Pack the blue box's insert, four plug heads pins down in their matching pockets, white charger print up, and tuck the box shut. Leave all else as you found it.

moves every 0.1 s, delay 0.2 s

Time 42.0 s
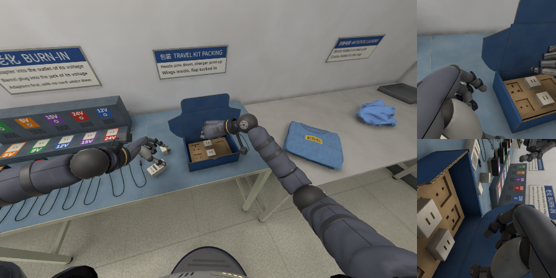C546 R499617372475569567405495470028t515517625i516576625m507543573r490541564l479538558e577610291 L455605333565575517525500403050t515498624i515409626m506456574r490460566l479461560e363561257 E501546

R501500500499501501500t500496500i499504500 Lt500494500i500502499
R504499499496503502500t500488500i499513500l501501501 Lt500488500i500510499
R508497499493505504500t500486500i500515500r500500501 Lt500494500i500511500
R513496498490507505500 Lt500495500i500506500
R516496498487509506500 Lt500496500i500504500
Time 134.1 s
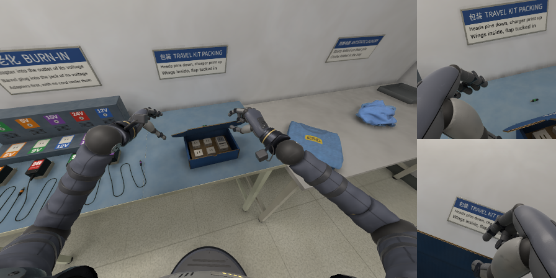C546 R520586358439552560485418556017t515524624i515568626m506543574r490541566l479539560e612604266 L453590353544578544528534410078t515499625i520409626m504403625r488403622l473408608e392611267 E501546

R498503502 L511517478493501500500t500489500i500509500m500512500r500512500l500514500
Rt500504500i500496500 L515519480493500501500t500487500i500510500m500512500r500512500l500511500
R500500500t499504500i500495500 L519519483493500501500t500489500i500511500m500512500r500512500l500505500
Rt499504500i500495500 L522520487493501501500t500491500i500511500m500512500r500512500l500504500
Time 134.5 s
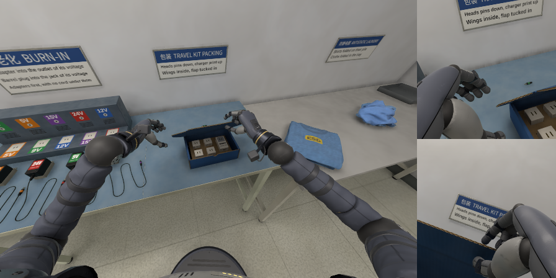C546 R518588360439552560485418555010t515528624i515563625m506543574r490541566l479539560e609607267 L457597344544582536528526408053t515487625i521419626m504418626r488417622l473423609e392614264 E501546

Rt500504500i501495500 L524519490493501501500t500496500i500506500m500506500r500505500
Rt500504500i501495500 L525518494493500501500t500497500i500504500m500505500r500504500
Rt500504500i500495500 L527517497493500501500t500500499m500501500l500501500
Rt500504500i500495500 L528517500493500502500t500495499i500505499m500503499r500502500
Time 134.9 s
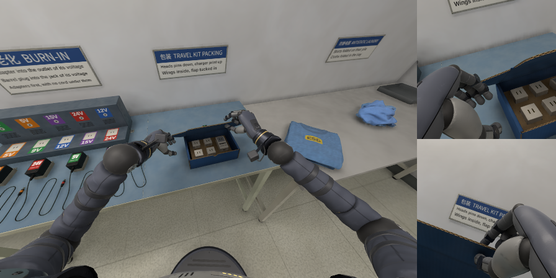C546 R518588359439552560485418556002t515533624i516557626m506543574r490541566l479539560e609607267 L467605339543586527527517405035t515479625i521429626m504429626r488427622l472427609e400618266 E501546

Rt500505500i500495500 L529516502493500502500t500498500i500501500m500501500e524505518
Rt500505500 L529515505493500501500t500496499i500502499m500502499
R500499500t500502499i501495499 L528515507493500501500t500500501i500498500m500499500
R500497503498500500500t501509497i502490497m500500498r500500498l500500498 L528514508494500501500m500499500
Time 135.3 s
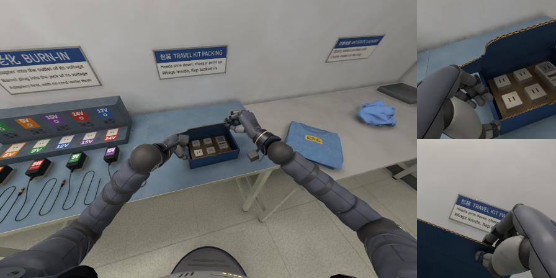C546 R518588359439552560485418556000t515537625i516552626m506543574r490541566l479539560e609607267 L479613340541589518527508404029t515476624i521432625m504431625r488429622l472427609e411621274 E501546

R499494507497500499500t502516494i503485494m500500497r500500497l500500497 L528514509495500501500
R498492509495500499500t502518493i503483493m500500497l501500497 L527514510496501501500
R497492510494499499500t501519493i502483493m500500497r499500497l501501497 L526514510
R497491510494499498500t501518493m500500497r499500497e505477520 L522514510500500500500
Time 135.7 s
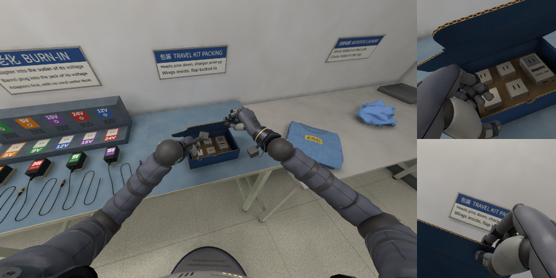C546 R518586362439555557484421559000t516537624i518550625m506543571r491541564l479539557e610603271 L491619343539591511526500403031t515476625i521430625m504430625r488429622l472427609e422622279 E501546

R497492510494500498500m500500497r500500497l500500498e504477519 L518515509
R497492511493500498500m500500497r500500497l500500498e502479518 L512515506
R497492511493500498500e500480517 L507514503
R497493510494500498500m500500497r500501497l500501498e499482515 L502513501
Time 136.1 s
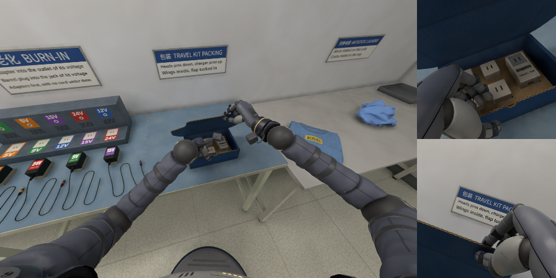C546 R516583366440562551482428567000t515537624i517549625m507544567r490540560l479540554e611593279 L499625347539591510526500403031t515476625i521430625m504430625r488429622l472427609e428623280 E501546

R498494508495500499500e499485512 L501510500
R499496505 L500506500
Ri503485494m500501498r500501498l500501499
hold
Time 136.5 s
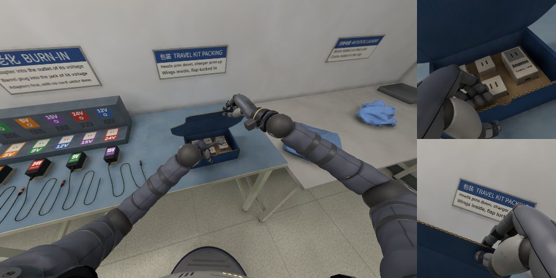C546 R515581370442567546481433572000t515537624i517549625m507544565r490541557l479541552e611587284 L500629347539591510526500403031t515476625i521430625m504430625r488429622l472427609e428624278 E501546

hold
Lt500493499i500505500m500504500r500505500l500505500
L499500502
Li500505500m500505500r500505500l500505500
R500498501499500499500 L499499502t500496500i500505500m500505500r500505500l500505500
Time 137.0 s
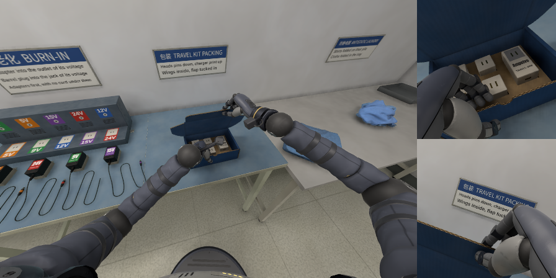C546 R515581370442567546481433572000t515537624i517549625m507545563r490542556l478541551e611587284 L500630348539591511526500403023t515471624i521434625m504433625r488433622l472431609e428624278 E501546

R498496507496500498500 L500499502i500505500m500505500r500505500l500505500
R496493514493500498500 L500500502t500497500i500505500m500505500r500505500l500505500
R495491518490500497500 L500500501t500497500i500505500m500505500r500505500l500505500
R495491520489500497500 Lt500496500i500505500m500505500r500505500l500505500
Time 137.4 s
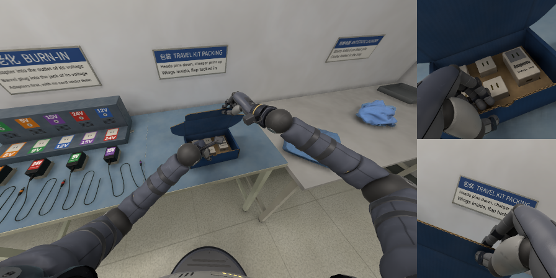C546 R514580373443570542479438576000t515537624i517549625m507545563r490542556l478541551e610583288 L499630349539591511526500403013t515467624i521440625m504439625r488439622l472437609e427624279 E501546

R494492521489500497500 Lt500496500i500506500m500505500r500506500l500505500
R494493521489501497500 Lt500496500i500506500m500505500r500506500l501505500
R494494521489501497500 Lt499500500i500505500m500505500r500505500l501505500
R494494521490500497500 Lt500499499i500502499m500500499r500505500l500506500
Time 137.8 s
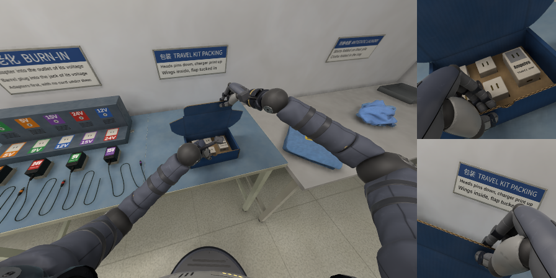C546 R512577381446579530477452585000t515537624i517549625m507545563r490542556l478541551e604573298 L499629349539591511526500403003t515464624i521447626m504445625r488446622l472444609e428624279 E501546

R495495520493500498500 Lt501492498i500504498m500500499r500502499l500504500
R496497516 Lt502485495i499507496m500502498r500503499
R499499505506500501500 L500500499t502482494i499506497r500503499
R502500494515500504500 Li500506497
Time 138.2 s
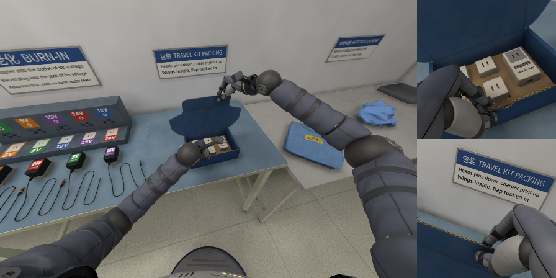C546 R510576389449583521476463590000t515536624i517549625m507545563r490542556l478541551e597568304 L499630349539591511526500403000t515463624i521450625m504447624r487449622l472449609e428623279 E501546

R505502487519501505500 Lt501482494i500508497m500503500l500501500
R505504485520500506500 Lr501504498
R504505486520500506500t502520493i502486495r499501500
R504507486519500505500
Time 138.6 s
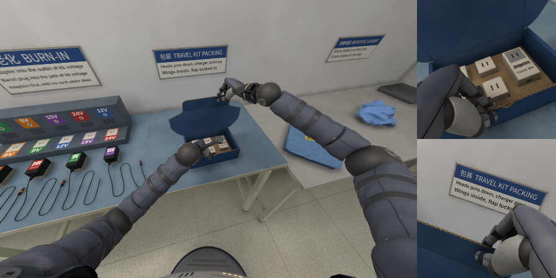C546 R511577386444573540479441578000t516536625i517549625m507545563r490542556l478541551e602577298 L499629349539591511526500403000t515462624i521450625m504449625r487449622l472449610e427623279 E501546

R504511485519500505500
R503515484519500506500
R502519486519500506500
R501522489519500505500i497485493 Lt501482493m501503498r501503499l501502499
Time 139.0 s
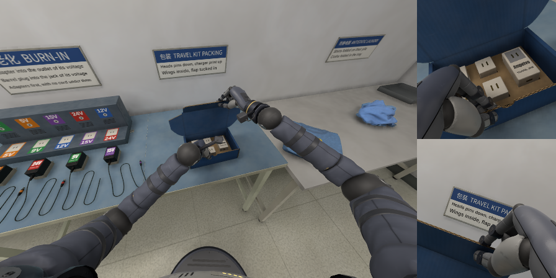C546 R513580380439555558484421559000t518537625i523549625m507545563r490543556l478541551e602596287 L499629349539591511526500403000t515462625i521450625m504449625r487449622l472449610e427623279 E501546

R500526493519500505500
R499528497518500505500
R500529501518500505500t503518493
R500527503516500504500i501486494
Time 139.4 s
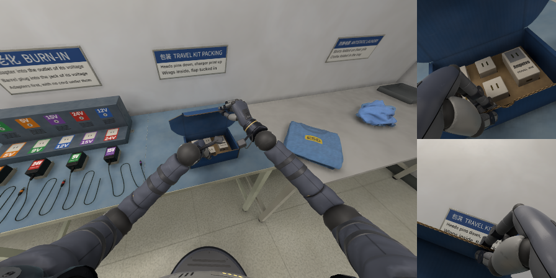C546 R513587377436531570491406534000t515537624i518549625m507545563r490543556l478541551e592616274 L499630349539591511526500403000t515462624i521450625m505449624r488449622l472450609e427624279 E501546

R499519504509501502500
R499511503
hold
Rt504520492
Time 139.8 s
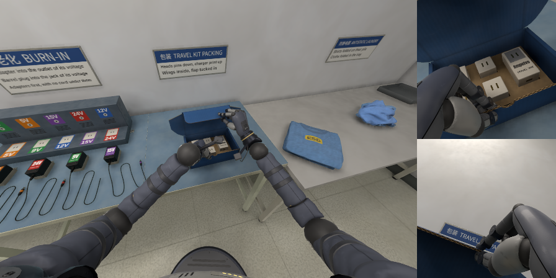C546 R513592377435517574495402518000t516537625i520549625m507545563r490543556l478541551e582623270 L499630349539591511526500403000t515462624i521450625m505449624r488449622l472450609e427624279 E501546

R499505502t503515494i499488495 Lt501487496i499504499m500502499l500501500
R501502496495500498500t501505499i499497499 Lt500495499i500502500m500501500r500501500l500501500
R503497489491500497500t500499500i500501500 Lt500501500i500499500m500499500r500499500l500499500
R504491484487500496500t500497500i501501500 Lt500502500i500498501m500498500r500498500l500498500
R505488481486500496500t500496500i501501500 L500499500t500503500i500497501m500496500r500496500l499496500
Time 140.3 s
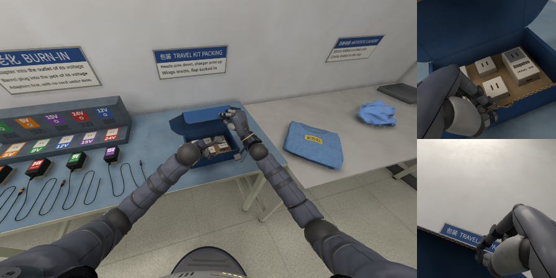C546 R514592375435520573494402521000t516537625i520552626m507545563r490543556l478541551e587622268 L499629349539591511526500403000t515463625i521449626m505448625r488449623l472450610e428623279 E501546

R508487481488500497500t500495500i501502501 L500492500t500504500i500496501m500496500r500495500l500495500
R511489481491500498500t500489500i498514500m500499505r500499502l500499502 L499484500t500511500i500486500m500488501r500486499l500487500
R515490482495500499500t500483500i497521500m500500506r500498506l501498505 L494478497t500512500i500484499m500486501l500483500e496494508
R518492483498500499500t500477500i497525499m500500506r500499504l500499504 L487475493t500508499m500488500l500489500e491493507
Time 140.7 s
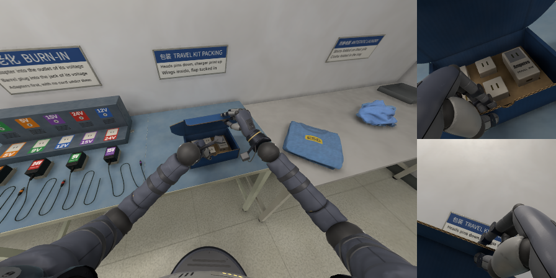C546 R517587367436536568490408538003t516532625i521555627m507545563r490543556l478541551e600616266 L499627349539591511526500403008t515467625i521445627m505444625r488444623l472444609e428623280 E501546

R518493485t500482500i497520499m500500506 L480475491r500493500l500492500
R515494487t499492500i497511499m500499505r500500502l500500502 L478477490i500498499
R509496492t500500499 L481481490r500497500
R503499497t500502500r500500502 L485485492
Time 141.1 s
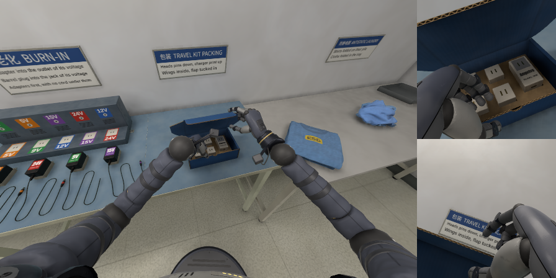C546 R524584360437538567489410541040t515508625i517582626m507544572r490541561l478540556e608612260 L493617346539591511526500403032t515477624i521430626m505430625r488431622l472429610e423620282 E501546

Rt500501500r500500502l501500502 L491492496
Rr500500502
Rr500500502
hold
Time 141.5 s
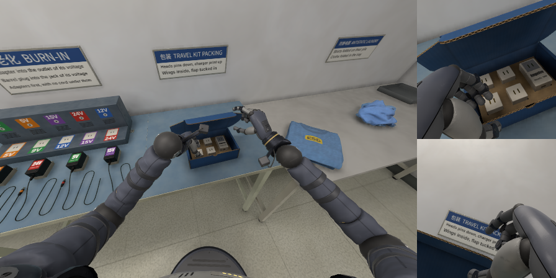C546 R526584359437538567489410541040t515509625i515584625m507543574r490541564l478540558e609611259 L488612343539591511526500403033t515477624i521429625m505430625r488429622l472428610e421620282 E501546

Rr500499501l500499501
Rt500498500i500503500m499500504r500499502
Rt500491501i502510501m499503521r500497512l501498506
Rt500484500i504516500m498524542r499507537l501500525
Rt500482498i505514499m498555544r496544553l497524545
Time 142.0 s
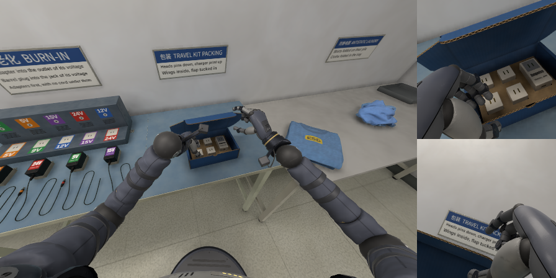C546 R526584359437538567489410541042t515508625i515586626m506543577r490540567l478539560e609611259 L488612343539591511526500403033t515477624i521429625m505430625r488429622l472428610e421620282 E501546

Ri504511498m499552527r498568539l492559537
Rm500537507l493562514
Rm500516499r501523500l496538496
Rt500499500r500508499l500514494
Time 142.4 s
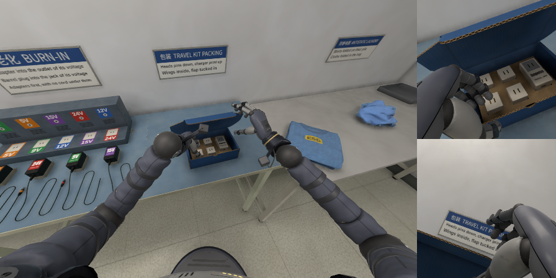C546 R526584359437538567489410541096t515489623i521605625m504595626r487592624l473579610e609611259 L488612343539591511526500403033t515477624i521429625m505430625r488429622l472428610e421620282 E501546

Rm500503500l500505497
hold
R502500500t500509501i500495501m500493500r500495499l500498502 L500499499m499499500r500499500l500499500
R508500502t500511501i500488501m500488500r500488499l501492505 L498497496501500499500
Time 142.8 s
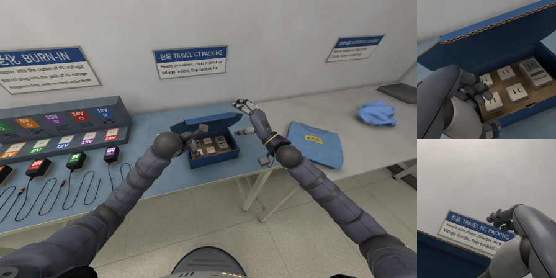C546 R526584359437538567489410541096t515488623i521606624m504606625r487607622l472604602e609611259 L488612343539591511526500403033t515477624i521429625m505430625r488429622l472428610e421620282 E501546

R514499504499500500500t500513501i500485501m500488500 L496493493503499498500
R515497506496500500500t500512500i500488500m500487500r500488500l500494503 L493490491504499498500
R513494507494500499500t500512500i500488500m500488500r500487500l500493503 L490487491504499497500
R510491509491500498500t500512500i500488500m500488500r500487500l500492503 L487484494504500497500
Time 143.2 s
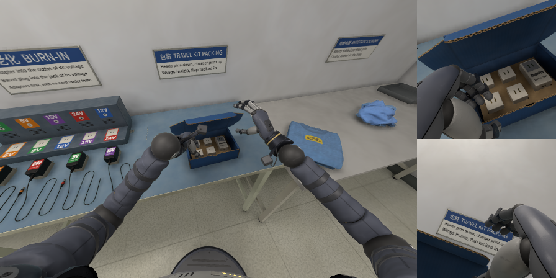C546 R530583360437539567489410542077t515501624i521592625m504594625r487595621l473597606e613607259 L487610341541590513527502404033t515477624i521429625m504429625r488428622l472427610e420620280 E501546

R508489511489500498500t500512500i500488500m500488500r500488500l500489502 L485482498505500497500
R507488513488501498500t500511500i500489500m500488500r500488500l500487501 L483482503506499497500
R507489514487501498500t500508500i500495500m500495500r500495500l500490500 L482482507506498496500
R507491515487500498500t500502500i500496500m500496500r500495500l500492499 L482483510506498497500
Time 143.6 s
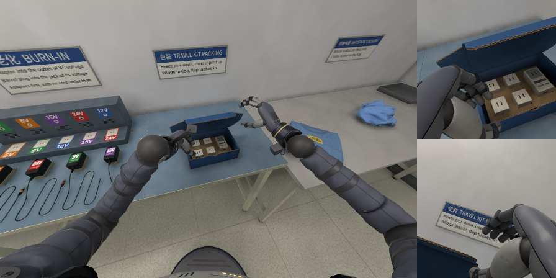C546 R534580364438549561487417554046t515516625i521577626m504578625r487579621l472584610e620593265 L481603340545587520528508404033t515477624i521429625m504429625r488428622l472427610e415620278 E501546

R508493516488500498500t500502500l500497499 L482485512506499498500e484494498
R509496518488501498500t500503500i500496500l500497500 L482487514507499498500
R509499519488501499500t500500499i500499500l500499500 L482487515507498498500
R508503519488500500500t500501500i500501500e501465514 L483489516507498498500
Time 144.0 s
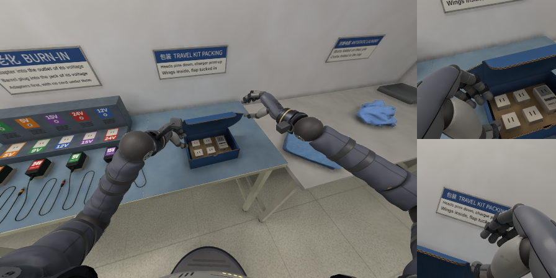C546 R537577370439561551485429569036t515521625i521571626m504572625r487572621l472575609e625576273 L474596345548583529530515406033t515477624i521429625m504429625r488428622l472427610e409618277 E501546

R508506519488500500500e498467515 L483490517507497499500
R509509518488500501500 L483492518507497499500
R507513516488500502500 L484493519508497499500
R507515515488500503500 L486495520508497500500
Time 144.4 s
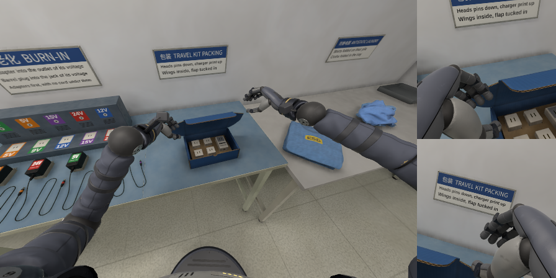C546 R541579378440570539486442580034t515523624i521571626m504572625r487572621l472574609e624563279 L466591352548579539534524409033t515477624i521429625m504429625r488428622l472427610e405616276 E501546

R505517514488500503500 L488499520507497500500
R504518513488500503500 L495507518505497500500
R500519510489499503500 L503514515503498500500
R494519508493499503500 L507516511
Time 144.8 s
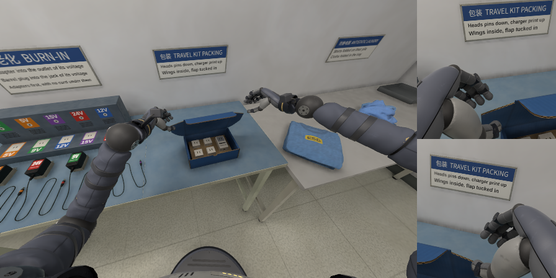C546 R544586384437573526488457589034t515523625i521571626m504572625r487572621l472574609e621561284 L461589361547574549538533413033t515477624i521429625m504429625r488428622l472427610e404617274 E501546

R488521506496500501500 L507515509
R487519504 L506513507
R488516503 L505511506
R490513503e494501506 L505508504
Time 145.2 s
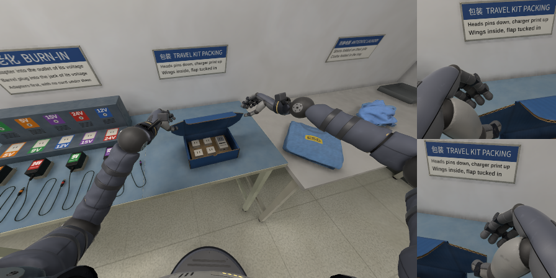C546 R540594387434573518488466593034t515523625i521571626m504572625r487572621l472574609e617565288 L463596366546573550538535414033t515477624i521429625m504429625r488428622l472427610e407620273 E501546

R493510502 L504507503
R496505501 L502504502
hold
hold
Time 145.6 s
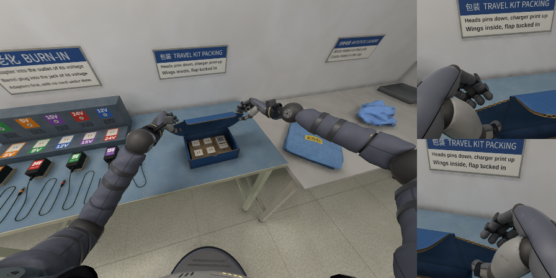C546 R537600388434573519488465593034t515523625i521571626m504572625r487572621l472574609e615566290 L465600368546573550539535414033t515477624i521429625m504429625r488428622l472427610e409621272 E501546

Rt500501500i500499500l500499500 Lr500501500
R500499500t500505500i500494500m500495500r500495500l500495500 L499499500t500496500i500504500m500504500r500505500l500504500
R499499501l500495500 L498499500r500505500
R498500501499500500500t500505500i500494500m500495500r500495500l500495500 L497500501i500504500m500504500r500505500l500505500
R497500501t500505500i500494500m500495500r500495500l500495500 L498500501499500499500t499497500i500504500m500504500r500505500l500506500
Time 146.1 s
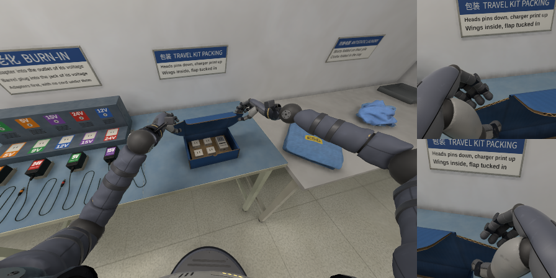C546 R536600388434573519488465593028t515526625i521568626m504569625r487569621l472571609e614566290 L465600368546573550539535414029t515475624i521431625m504431625r488431622l472429610e409621272 E501546

Rt500504500i500494500m500495500r500495500l500495500 L498500501i500504500m500504500r500505500l500506500
R498499501t500504500i500494500m500495500r500495500l500495500 L498499500t500497500i500504500m500504500r500505500l500506499
Rt499505500i500494500m500495500r500495500l500495500 Lt500497500i500504500m500504500r500505500l500506500
Rt499505500i500494500m500495500r500495500l500495500 Lt500497500i500504500m500504500r500505500l500506500
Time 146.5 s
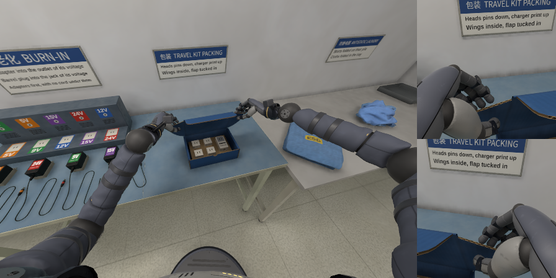C546 R536600389434573518488466593016t516531625i521560626m504563625r487563621l472564609e614566291 L464600368547573550539533414021t515472624i521437625m504436625r488437622l472436610e408620272 E501546

Rt500505500i500493500m500495500r500495500l501495500 Lt500497500i500504500m500504500r500505500l500505500
Rt500505500m500495500r500495500l501495500 L500500500t500496500i500504500m500504500r500505500l500506500
Rt500505500i500496499m500495500r500495500l500495500 Li500505500m500504500r500506500l500505500
Rt500500499m500495500r500500499l500496500 Lt500496500i500505500m500505500r500503500
